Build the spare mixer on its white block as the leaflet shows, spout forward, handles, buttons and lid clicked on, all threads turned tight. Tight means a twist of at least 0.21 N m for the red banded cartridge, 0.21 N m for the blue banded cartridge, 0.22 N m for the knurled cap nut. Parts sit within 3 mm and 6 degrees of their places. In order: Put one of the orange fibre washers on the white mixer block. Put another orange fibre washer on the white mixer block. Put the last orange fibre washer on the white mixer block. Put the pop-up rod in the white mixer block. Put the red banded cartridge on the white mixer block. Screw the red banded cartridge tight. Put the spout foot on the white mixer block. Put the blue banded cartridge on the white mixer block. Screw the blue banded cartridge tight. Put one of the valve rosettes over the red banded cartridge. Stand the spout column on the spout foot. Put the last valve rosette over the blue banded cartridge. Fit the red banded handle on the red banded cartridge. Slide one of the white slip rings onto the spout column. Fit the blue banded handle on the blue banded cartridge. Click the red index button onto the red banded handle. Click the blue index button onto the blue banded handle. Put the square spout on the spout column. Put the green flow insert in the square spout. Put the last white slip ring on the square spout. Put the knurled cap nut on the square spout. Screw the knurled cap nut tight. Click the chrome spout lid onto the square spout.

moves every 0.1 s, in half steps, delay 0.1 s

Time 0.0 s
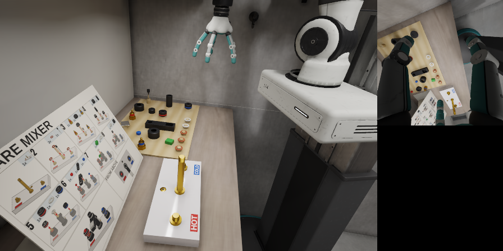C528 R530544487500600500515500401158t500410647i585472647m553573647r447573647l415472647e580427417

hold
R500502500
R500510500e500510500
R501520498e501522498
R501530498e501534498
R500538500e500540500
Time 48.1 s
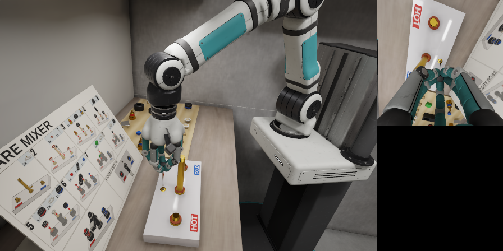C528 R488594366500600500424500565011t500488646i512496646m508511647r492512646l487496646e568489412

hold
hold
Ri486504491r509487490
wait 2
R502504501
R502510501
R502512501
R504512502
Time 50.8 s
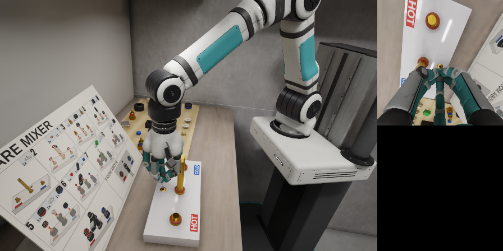C528 R488603366500600500423500564012t500487647i512496647m508512647r491512646l487496646e565490411

Rm500501500r500501500
Rt500499499i501500499m500501499r500501499l499500499
Rm501501499r499501499
Rt500495500i505498500m503504500r497504500l495498500
Rt500494500i506498500m504504500r496505500l494498500
Ri505498500m502502500r497503500l496499500
Rr499501501l498500501
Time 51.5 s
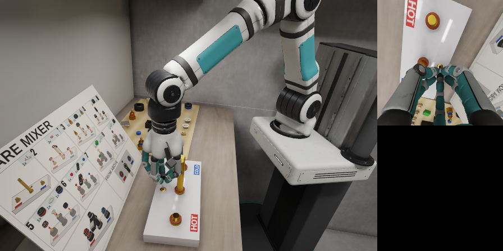C528 R488603366500600500423500564022t500482646i517495646m511516647r488516646l482494646e565490411

Rr501499501l500500501
hold
hold
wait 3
R501484503t500496500i503499500m502503500r498503500l496499500
R501466503t500495500i504498500m503504500r497504500l495498500
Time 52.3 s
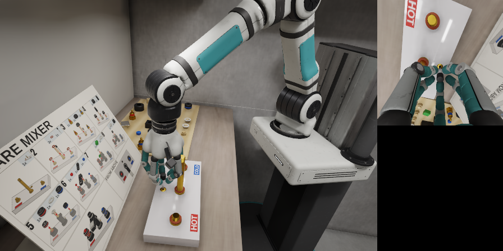C528 R488603366500600500423500564024t500480646i520494646m512517646r488516647l481494647e565490411

R503440504
R504424502l498499500
R501424503
R499438506501498498500
R490462526501488498500
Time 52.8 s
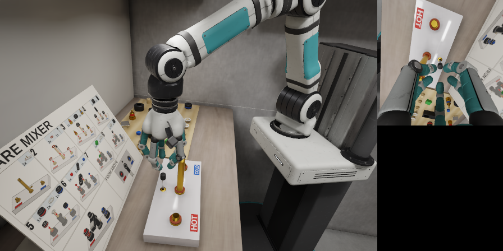C528 R488588366500600500423500564034t500475646i523492646m515520646r485520647l476492647e570488414

R479484550500476500500
R465502579500462500500
R458512600500450500500
R456518613500444500500
R459522616500442500500
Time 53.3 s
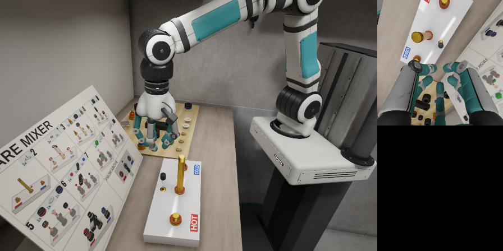C528 R481585382500600500409500541034t500475646i523492646m515520647r485520647l476492647e569487418

R460524617502440501500
R460524617502438501500
R459522616502438501500
R459522616502438501500
R457520616502438501500
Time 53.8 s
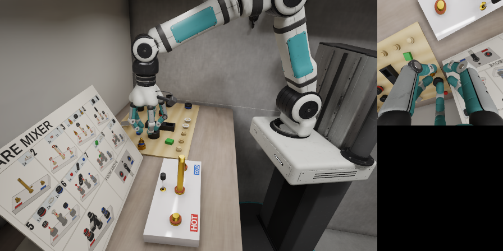C528 R469591413501600500401501486034t500475646i523492646m515520647r485520647l476492647e562489426

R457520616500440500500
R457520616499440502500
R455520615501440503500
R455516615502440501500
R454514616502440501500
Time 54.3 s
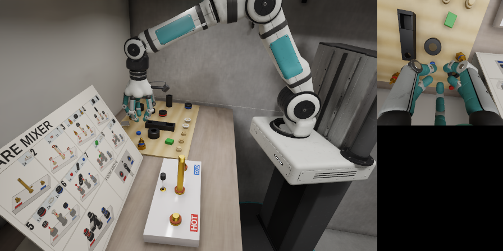C528 R457597444500600499424500435034t500475646i523492646m515520647r485520647l476492647e551496436

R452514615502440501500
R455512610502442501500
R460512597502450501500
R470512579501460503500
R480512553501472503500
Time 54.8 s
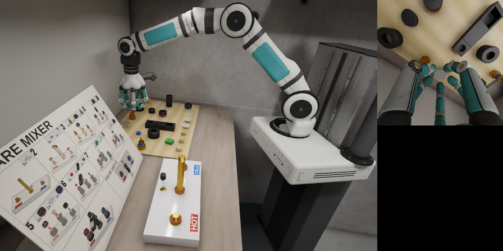C528 R444601474501600500468500405034t500475646i523492646m515520647r485520647l476492647e538509448

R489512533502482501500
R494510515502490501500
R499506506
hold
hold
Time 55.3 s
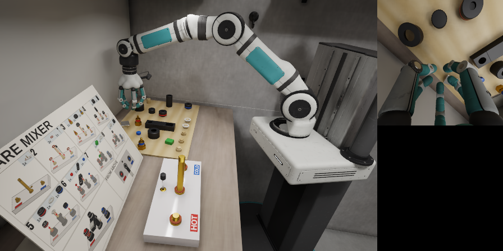C528 R440604482500600500483500401034t500475646i523492646m515520647r485520647l476492647e534514452

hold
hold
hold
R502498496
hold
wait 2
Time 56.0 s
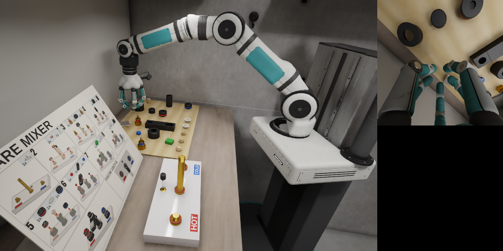C528 R440605482500600500483500401034t500475646i523492646m515520647r485520647l476492647e534514452

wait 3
R504486497500498500500t500502500i498501500m498498500r502498500l503501500
R508474490500494500500t500502499i497502498m498496498r503496498l504502498
R522472473500480500500t500500501i500501500m500499500r501499500l501501500
R534480455500466500500t500499500i500501500m500499499r501499499l501500499
R540494444500460500500t500504499i495502499m496495498r504495498l506502498
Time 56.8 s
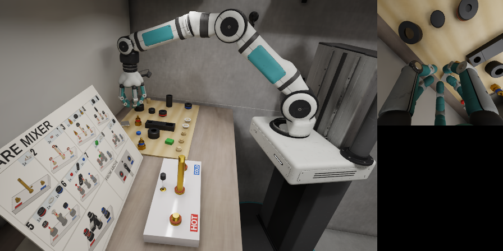C528 R442601479500600500490500401029t500477646i522493645m513518646r487518646l479493646e537511451

R538506448500462500500t500501501i500499501m500500501r500500501l500500501
R526516466500474500500t500501500i500499500m500501500r500499500l500500501
R513520484498488499500t500504498i495501498m497496498r503495498l505502498
R506516494t500501500i500500501m501501501r499501501l499499501
R503508499500500500500t500499501i501500501l498499501
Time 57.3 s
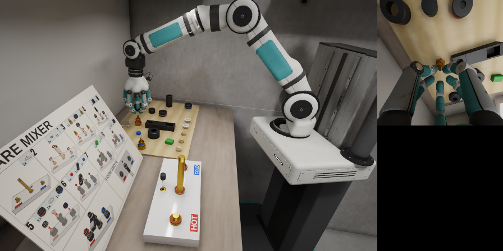C528 R450603469500600500517500401025t500479646i520493645m512516645r489515645l481494646e542504446

Rm502503502
hold
R502498501
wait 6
R502508501
R501520503
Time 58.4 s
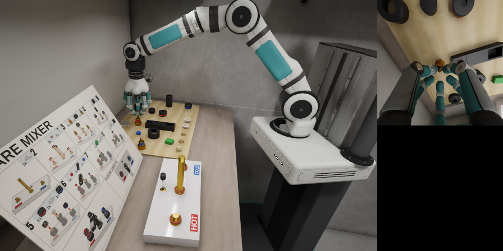C528 R450604469500600500517500401028t500478647i521493646m513518647r487517647l480493647e542504446

R502532501
R502536501t500502500i499500500m499499500r502498500l502501500
R502534501t500505500i496501500m497496500r503495500l505502500
R502528501t500505500r504495500
R503516499t500505500i496502500m497496500r504495499l505502500
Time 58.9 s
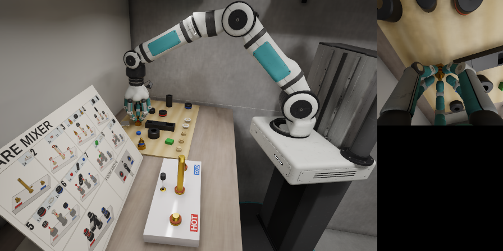C528 R450613469500600500517500401024t500480647i520493646m512517647r489516647l481494647e540507446

Rt500501500i495502500m497496500r501500499l505502500
Rt500502499i499501499m499498499r502497498l502501499
Rt500507496i493503495m495493495r506491494l509503494
Rt500511494i486504491m491488491r511486491l515505490
Rt500510495i488504493m492489492r509488492l513504492
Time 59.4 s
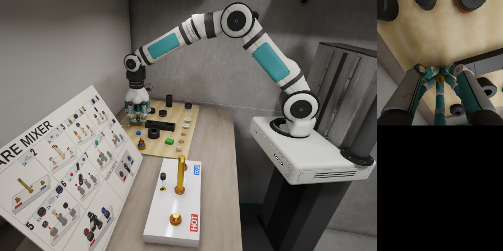C528 R450615469500600500517500401018t500483647i517495646m510514647r490513647l484495647e539507447

R502496501m492490493
R503484499r508489493
R503468495500496500500
R510452469500486500500
R520444438500474500500
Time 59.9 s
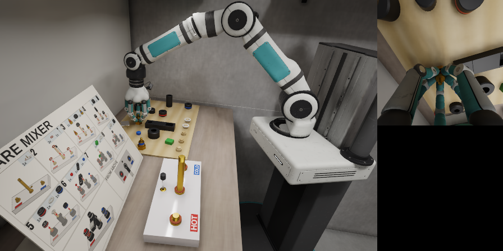C528 R450612469500600500518500402017t500484646i516494646m510513646r491513647l485495646e540506446

R530448409500462500500m492489493r509488493l513504493
R537458392500452500500t500511494i486505492m491488491r510487491l515505491
R539466384500450500500t500512493i484505491m490486490r511485490l516505490
R540470383498450499500t500513493i483506490m489486489r511485489l517506489
R541472384498450499500
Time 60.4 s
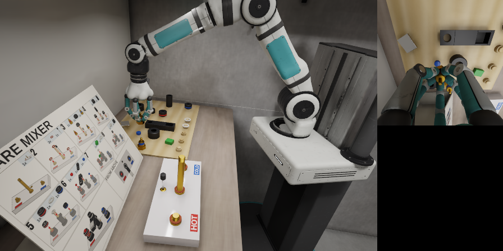C528 R458600444500600501552501414016t500484646i516494646m510513646r491513647l485495646e551496436

R540472385498450499500
R539476384498450499500
R538480382498450499500
R536484381500450500500
R534484380500452500500
